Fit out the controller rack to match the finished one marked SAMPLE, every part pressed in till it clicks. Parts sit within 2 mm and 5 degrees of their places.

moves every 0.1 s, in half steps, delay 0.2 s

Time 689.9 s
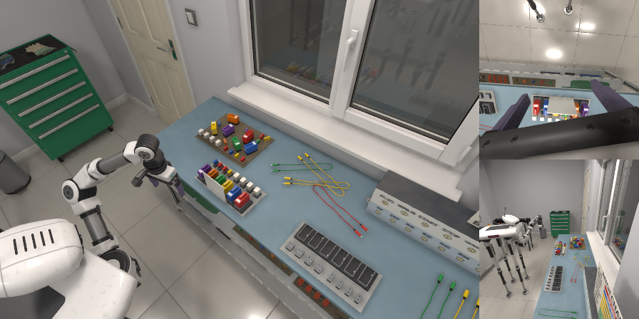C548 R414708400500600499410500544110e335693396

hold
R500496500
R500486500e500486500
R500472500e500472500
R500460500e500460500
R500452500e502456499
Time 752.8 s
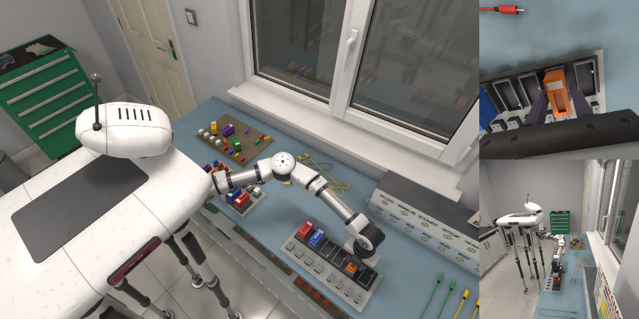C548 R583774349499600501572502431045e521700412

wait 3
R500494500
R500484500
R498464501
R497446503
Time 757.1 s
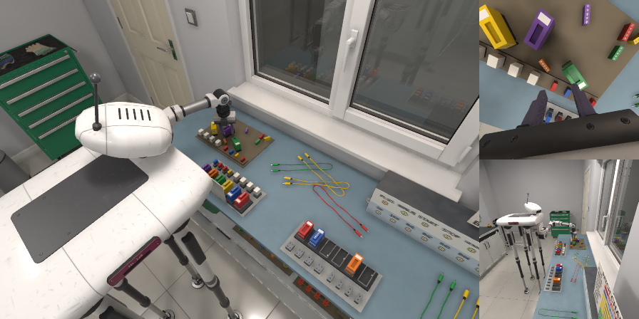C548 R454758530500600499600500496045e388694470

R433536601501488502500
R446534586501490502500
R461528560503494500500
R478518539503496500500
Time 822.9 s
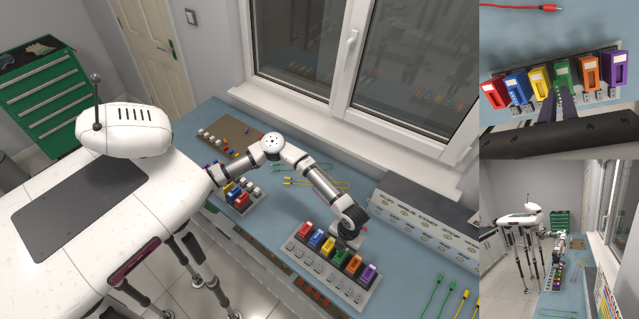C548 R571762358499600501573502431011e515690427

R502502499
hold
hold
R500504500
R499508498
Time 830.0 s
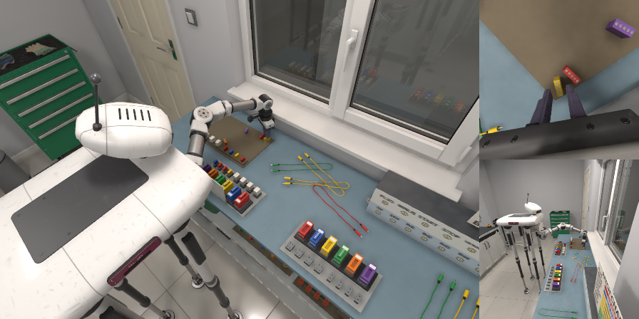C548 R511776534500600500462500593026e440695483

R502506499500502500500
R502512499
R503518500
R503522500
R500524500
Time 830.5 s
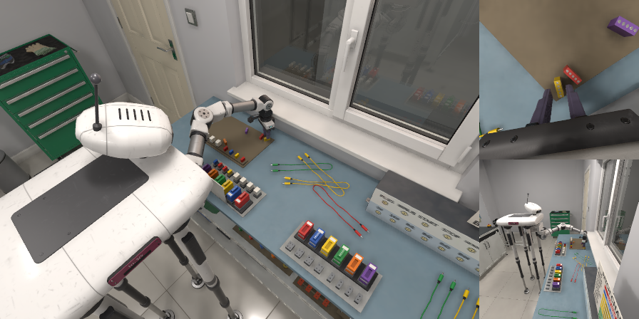C548 R511778533500600500463500593026e440696483

R500516500
R500510500
hold
hold
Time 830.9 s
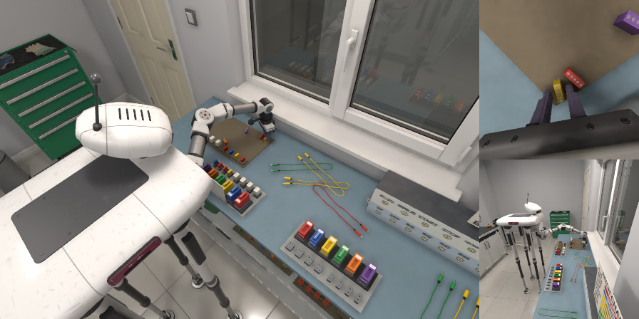C548 R512782533500600500463500593026e441698483

hold
R500500500500500500474
hold
hold
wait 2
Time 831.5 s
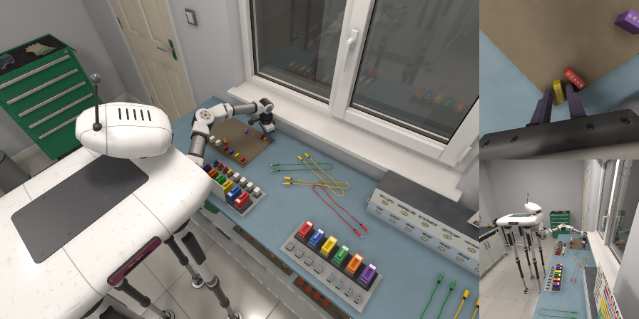C548 R512782533500600500463500593012e441698483

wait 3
R500494500
R500484497500502500500
R503464487500506500500
R507444474500512500500
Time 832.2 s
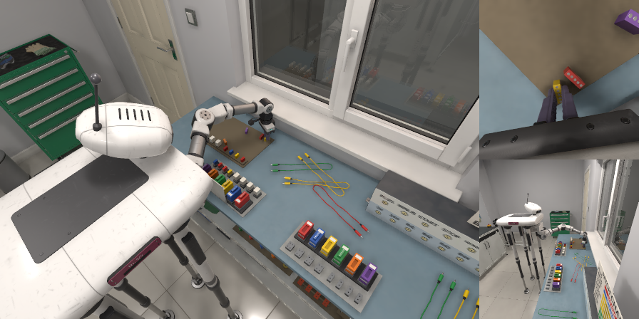C548 R512781533500600500463500593011e441697483

R515422449500524500500
R522414423500536500500
R529416399498546501500
R533428383498554501500
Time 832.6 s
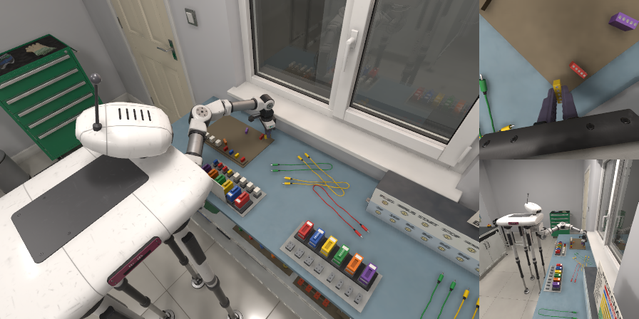C548 R514769526500600501475499597011e437687481

R537448372498560501500
R536468367498562501500
R536486364497562500500e509496498
R538496363497562500500e515522509
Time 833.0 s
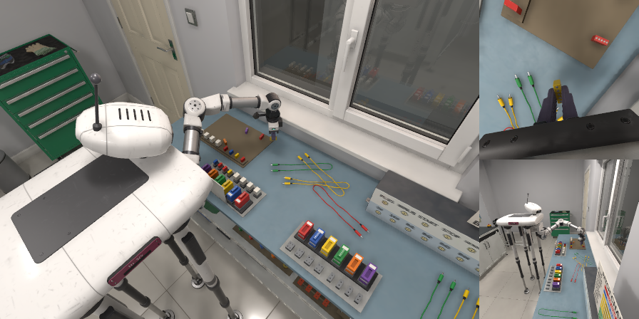C548 R521756502500600501513500599011e436677477

R539500365500562500500e529522507
R539500367500562500500
R538500366500562500500
R538500366498560501500
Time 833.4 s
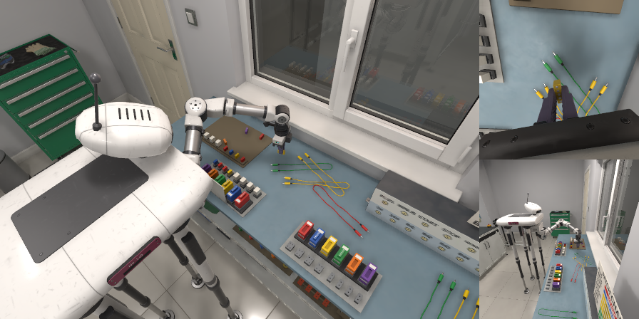C548 R529754474500600500555500584011e442680478

R538500366498560501500
R538502366499562498500
R539500367499562498500
R539500367500562500500
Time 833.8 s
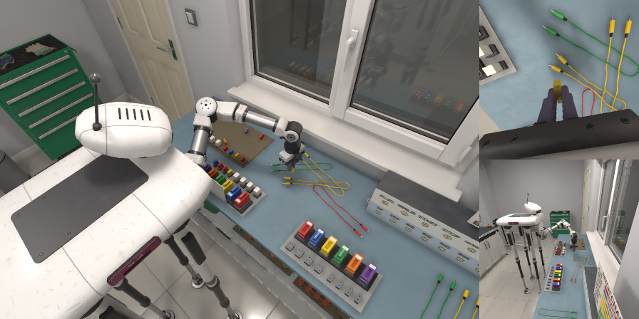C548 R537754447499600500585501552011e456680476

R539500367500560500500
R538500366500560500500e596520460
R536498367500560500500e596520453
R536500367498562501500
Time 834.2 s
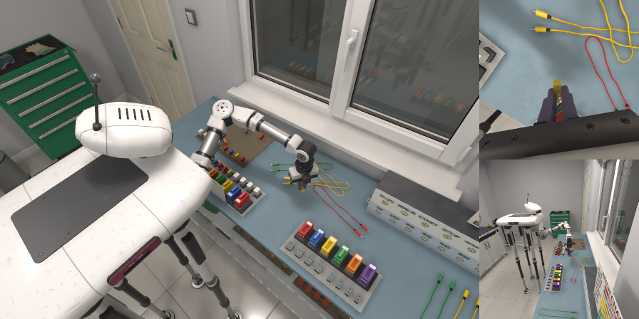C548 R546755419499600500599501511011e475682468

R539500367499562498500
R537500369499560498500
R537500374499558498500
R533504385500552500500
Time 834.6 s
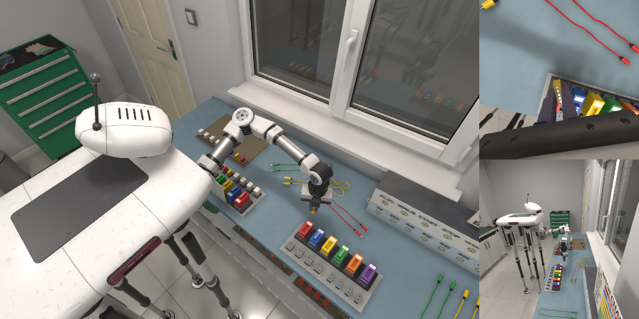C548 R554754392499600500594501467011e495685455

R526518409500542500500
R520532432499532498500
R513536459499520498500
R507532477499510498500
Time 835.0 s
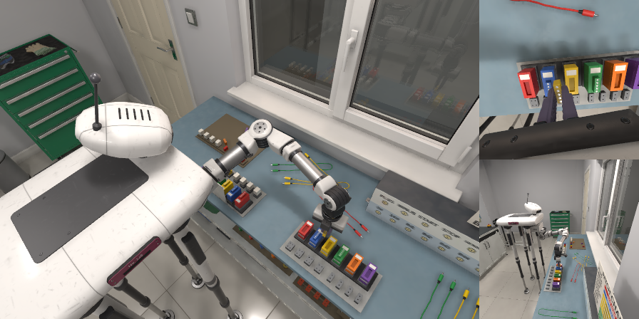C548 R560757370499600501577502437011e508689441

R504522492
R502510499
R500504500500500500500
hold
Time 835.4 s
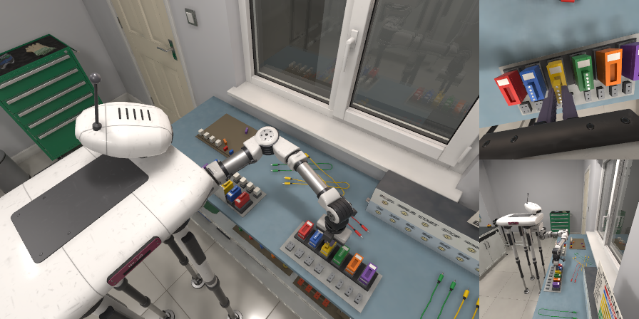C548 R561763366499600500573501431011e510692438

R500500500
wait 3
R500504500
R500506500
R498510501
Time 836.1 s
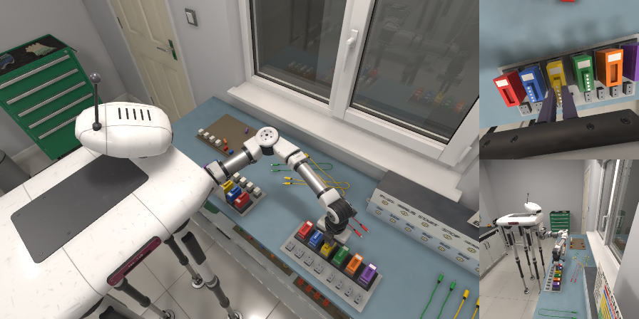C548 R561763366499600500573501431011e510692438

R498512501
R500516500
R500518500
R501518502
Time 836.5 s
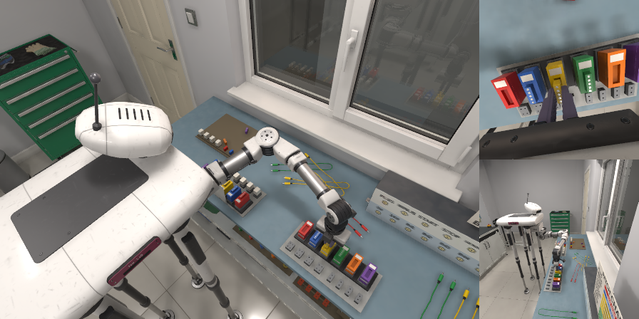C548 R561765366499600500573501431011e510693439

R500518500
R500512500
hold
hold
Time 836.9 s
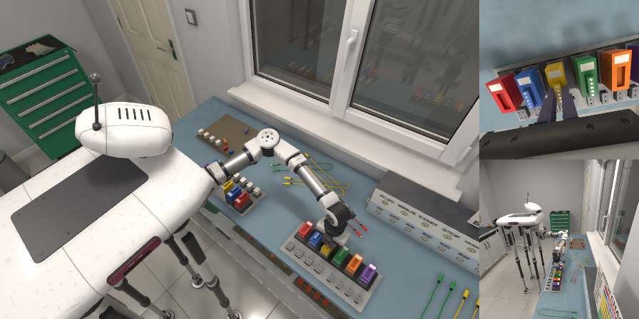C548 R561768366499600500573501431011e510694438

hold
R500506500
R500502500
R500500500
R500498500
hold
hold
hold
R500498500500500500515
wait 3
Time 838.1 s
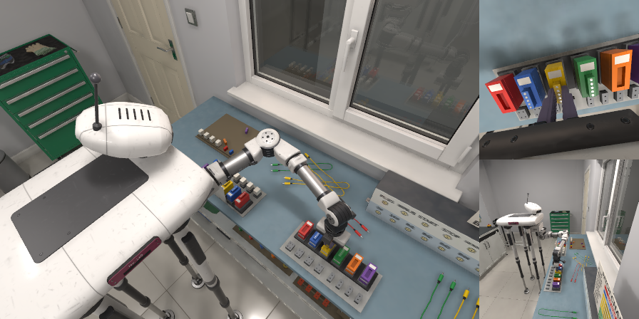C548 R561768366499600500573501431011e510694438

hold
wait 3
R500494500
R498486501
R498470504
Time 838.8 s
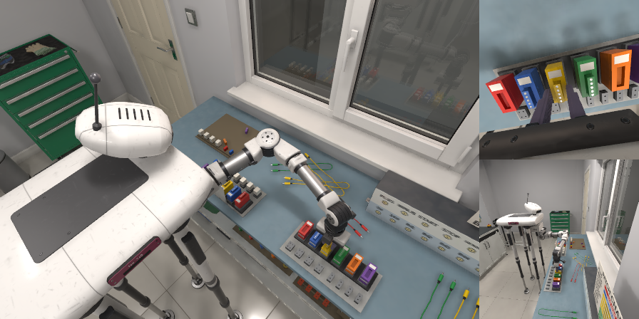C548 R561767366499600500573501431026e510694438

R496460511502504499500
R492460528503514500500
R485470548501524502500
R477482576500538500500
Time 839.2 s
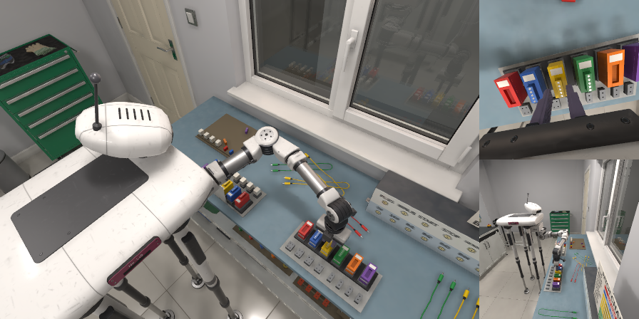C548 R561761367500600501571501430026e508690440

R467492599500548500500
R461498617500558500500
R460500625500562500500
R459500629500564500500e406520587
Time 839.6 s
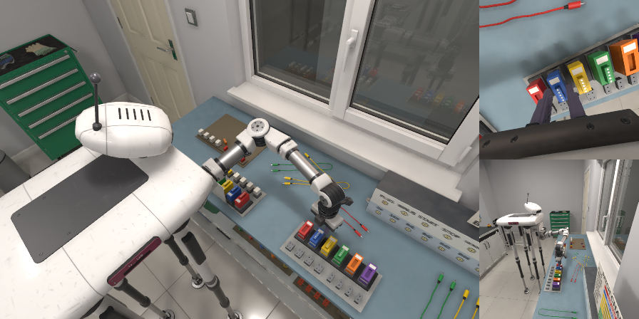C548 R555757384500600501548501412026e496689455

R457502631501566502500
R458502632503566500500
R458500632503566500500
R458500632500566500500
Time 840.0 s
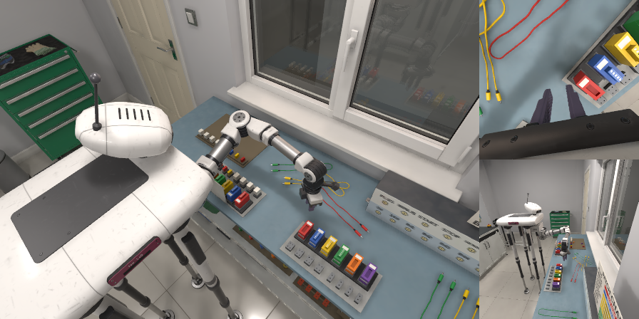C548 R546758411500600501504501400026e476693472

R457500631500566500500
R458500632501566502500
R458500632503566500500
R460500631503566500500
